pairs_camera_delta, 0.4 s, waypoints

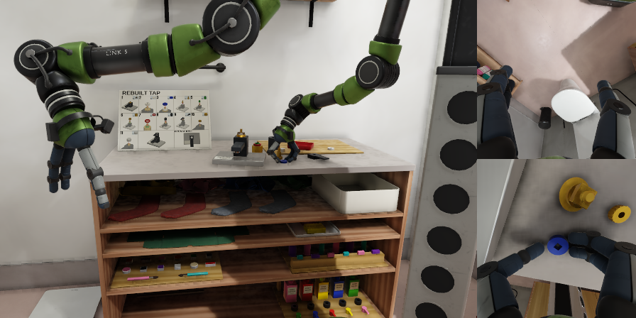R 179 15 1360, -3 97 23, 87 -9 48, 33, tips 0 -26 128, 12 24 130, -12 25 130. L -295 61 629, -1 97 24, 81 15 -56, 126, tips 0 75 145, 12 -74 147, -12 -74 147. Base. Camera 344, 1 -97 -24

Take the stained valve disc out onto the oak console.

R: position x=+0 y=-30 z=-8 rotation rx=-0.1 ry=+0.0 rz=+0.0 grip=+3 thumb thumb_x=+0 thumb_y=-1 thumb_z=+0 index index_x=+0 index_y=+2 index_z=+0 middle middle_x=+0 middle_y=+2 middle_z=+0 | L: position x=+0 y=+0 z=+0 | base forward=+0 left=+0 turn_left=+0.0
